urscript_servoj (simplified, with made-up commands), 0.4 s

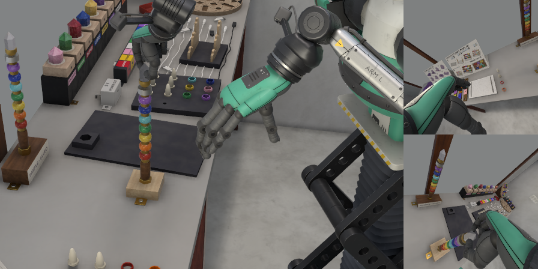R joints 120 18 -115 85 91 -105 135, 520 -126 1101, 1 0 -100, 21 -98 0, 7, tips 18 31 107, 18 61 109, 6 45 62, -10 42 56, -22 41 51. L joints 87 74 -57 127 76 -89 49, 432 250 1175, 0 0 -100, -100 0 0, 96, tips 15 12 123, 21 -106 124, 4 -106 125, -13 -107 122, -28 -104 102. Torso joints 311. Base. Camera 712 1075 1751, -21 -81 -55, -97 23 4
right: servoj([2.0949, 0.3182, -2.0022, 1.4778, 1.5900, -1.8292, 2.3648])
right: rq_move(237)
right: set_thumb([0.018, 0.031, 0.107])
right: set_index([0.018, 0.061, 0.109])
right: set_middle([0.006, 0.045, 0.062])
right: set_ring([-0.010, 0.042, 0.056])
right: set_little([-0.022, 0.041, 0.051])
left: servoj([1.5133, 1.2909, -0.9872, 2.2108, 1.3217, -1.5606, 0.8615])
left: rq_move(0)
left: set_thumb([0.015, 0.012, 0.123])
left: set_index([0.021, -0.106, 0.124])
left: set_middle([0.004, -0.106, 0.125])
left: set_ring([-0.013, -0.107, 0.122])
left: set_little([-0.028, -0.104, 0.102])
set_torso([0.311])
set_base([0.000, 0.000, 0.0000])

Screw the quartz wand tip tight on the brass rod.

right: servoj([2.0980, 0.2205, -2.0687, 1.3162, 1.7535, -1.8852, 2.5364])
right: rq_move(255)
right: set_thumb([0.019, 0.048, 0.097])
right: set_index([0.022, 0.044, 0.099])
right: set_middle([0.006, 0.044, 0.063])
right: set_ring([-0.011, 0.042, 0.057])
right: set_little([-0.021, 0.041, 0.052])
left: servoj([1.5122, 1.2905, -0.9882, 2.2102, 1.3208, -1.5595, 0.8615])
set_base([0.000, 0.000, 0.0001])
